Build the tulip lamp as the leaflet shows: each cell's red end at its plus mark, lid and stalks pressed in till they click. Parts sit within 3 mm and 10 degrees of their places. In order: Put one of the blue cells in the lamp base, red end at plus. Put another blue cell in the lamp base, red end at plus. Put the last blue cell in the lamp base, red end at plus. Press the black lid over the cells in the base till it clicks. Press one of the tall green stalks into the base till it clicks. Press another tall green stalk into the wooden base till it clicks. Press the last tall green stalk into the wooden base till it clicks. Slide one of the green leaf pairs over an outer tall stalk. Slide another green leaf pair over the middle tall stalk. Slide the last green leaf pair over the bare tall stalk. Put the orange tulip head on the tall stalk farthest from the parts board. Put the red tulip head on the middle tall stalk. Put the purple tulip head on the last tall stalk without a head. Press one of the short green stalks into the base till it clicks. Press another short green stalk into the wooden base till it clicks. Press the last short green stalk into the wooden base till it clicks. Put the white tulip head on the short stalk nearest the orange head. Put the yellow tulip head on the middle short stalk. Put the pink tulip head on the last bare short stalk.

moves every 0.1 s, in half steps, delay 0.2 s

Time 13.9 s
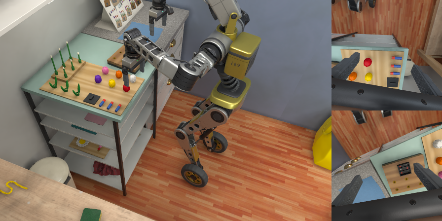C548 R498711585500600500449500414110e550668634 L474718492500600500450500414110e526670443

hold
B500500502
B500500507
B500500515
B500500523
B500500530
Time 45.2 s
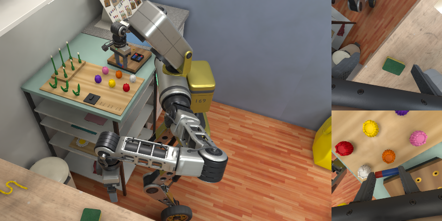C548 R453744554500600500436500577049e504699603 L469718359500600500513500401110e540671352

R535504557502564499500e577512494
R537504557502562499500e573512489
R534504555500562500500
R532506556500564500500
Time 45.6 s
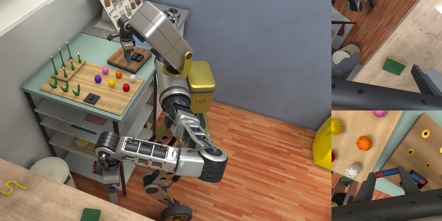C548 R459745565500600500475500597049e522702602 L469718359500600500513500401110e540671352

R528506558502564499500
R525504559502560499500e549504483
R520504548500548500500e537508486
R515504533500536500500
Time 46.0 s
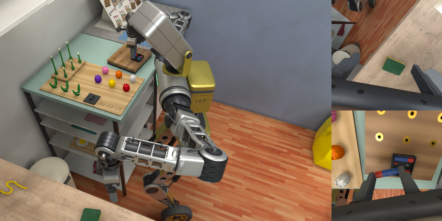C548 R467746579500600500529500596049e536702598 L469718359500600500513500401110e540670352

R506502517500518500500
hold
R500500500
hold
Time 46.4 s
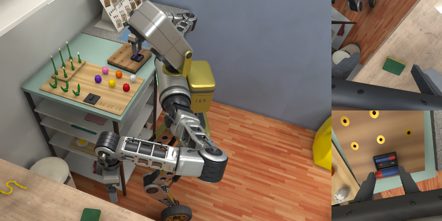C548 R469747584500600500545500589049e539703597 L469718359500600500513500401110e540671352

R500502500
R500514500
R500528500500502500500
R502528499
R501522497
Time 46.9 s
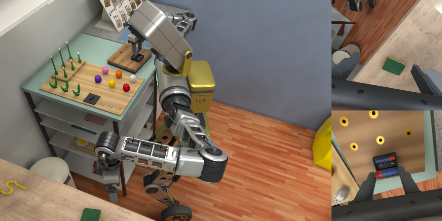C548 R469749584500600500544500590049e540702596 L469718359500600500513500401110e540671352

R500518500
R500516500500500500510
R500510500500500500508
hold
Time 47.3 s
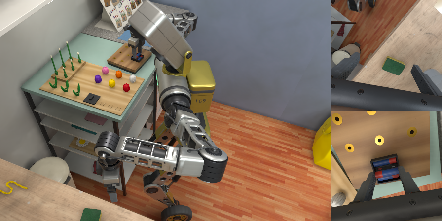C548 R469754584500600500545500589049e540702596 L469718359500600500513500401110e540671352

hold
hold
hold
R500494500
R500490500
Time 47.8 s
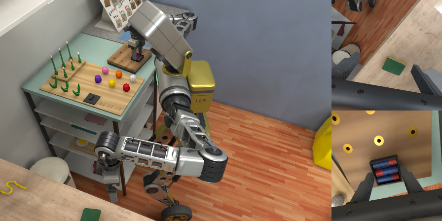C548 R469755584500600500545500589057e540702596 L469718359500600500513500401110e540671352

R500486500e500510500
R496480495e493508503
R483474472
R467472446500498500497
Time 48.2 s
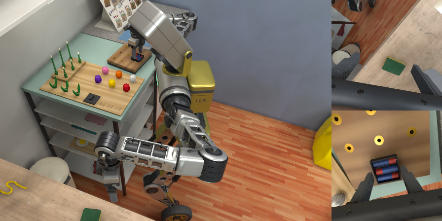C548 R469752584500600500545500589057e540703596 L469718359500600500513500401110e540670352

R452478426500496500500
R446486416500496500500
R444492410499496498500
R442494409500496500497
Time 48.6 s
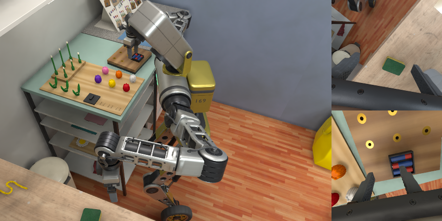C548 R461747571500600500543500590054e523701602 L469718359500600500513500401110e540671352

R442496409
R442498411498496501500
R442500411
R443504408498496501497e382492460
